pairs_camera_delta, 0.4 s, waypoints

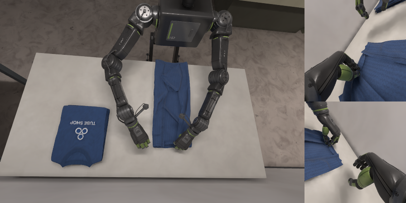R -50 210 809, 2 47 88, 57 72 -40, 44, tips 15 18 124, 21 76 125, 4 76 125, -13 77 122, -27 79 109. L 150 261 896, -19 41 89, 60 -68 43, 0, tips 15 -37 125, 23 -51 126, 4 -52 126, -13 -47 121, -28 -49 109. Base. Camera 1740, 10 -31 -95

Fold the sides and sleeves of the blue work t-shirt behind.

R: position x=-1 y=+1 z=+0 rotation rx=+0.0 ry=+0.0 rz=+0.1 grip=+1 thumb thumb_x=+0 thumb_y=-1 thumb_z=+0 index index_x=+0 index_y=+1 index_z=+0 middle middle_x=+0 middle_y=+0 middle_z=+0 ring ring_x=+0 ring_y=+0 ring_z=+0 little little_x=+0 little_y=+0 little_z=+0 | L: position x=-1 y=+0 z=+1 rotation rx=-0.2 ry=+0.1 rz=+0.2 thumb thumb_x=+0 thumb_y=-9 thumb_z=-4 index index_x=-1 index_y=+0 index_z=-2 middle middle_x=-1 middle_y=-3 middle_z=-1 ring ring_x=+0 ring_y=-8 ring_z=+1 little little_x=-1 little_y=-9 little_z=+1 | base forward=+0 left=+0 turn_left=+0.0
